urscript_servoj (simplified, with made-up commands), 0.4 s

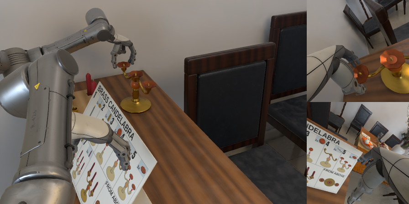R joints 68 57 -47 129 -122 98 -104, 511 -136 289, 1 0 -100, 100 0 1, 104, tips 9 -10 133, 25 112 135, 7 113 135, -11 113 131. L joints 32 44 2 76 26 -78 24, 707 608 159, 0 0 -100, -90 -45 0, 64, tips 12 -11 134, 26 -91 135, 7 -91 135, -11 -44 70. Torso joints 768. Base. Camera 481 -720 806, 22 82 -53, 97 -25 2
right: servoj([1.1799, 0.9996, -0.8217, 2.2489, -2.1315, 1.7167, -1.8099])
right: rq_move(0)
right: set_thumb([0.009, -0.010, 0.133])
right: set_index([0.025, 0.112, 0.135])
right: set_middle([0.007, 0.113, 0.135])
right: set_ring([-0.011, 0.113, 0.131])
left: servoj([0.5664, 0.7610, 0.0318, 1.3280, 0.4545, -1.3591, 0.4131])
left: rq_move(98)
left: set_thumb([0.012, -0.011, 0.134])
left: set_index([0.026, -0.091, 0.135])
left: set_middle([0.007, -0.091, 0.135])
left: set_ring([-0.011, -0.044, 0.070])
set_torso([0.768])
set_base([0.000, 0.000, 0.0000])

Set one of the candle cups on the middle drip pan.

right: servoj([1.1808, 0.9993, -0.8213, 2.2510, -2.1311, 1.7185, -1.8081])
left: servoj([0.5339, 0.7929, 0.0775, 1.4519, 0.4801, -1.4612, 0.4245])
left: rq_move(119)
left: set_thumb([0.013, -0.016, 0.134])
left: set_index([0.026, -0.086, 0.135])
left: set_middle([0.007, -0.086, 0.135])
left: set_ring([-0.011, -0.044, 0.071])
set_base([0.000, 0.000, -0.0004])
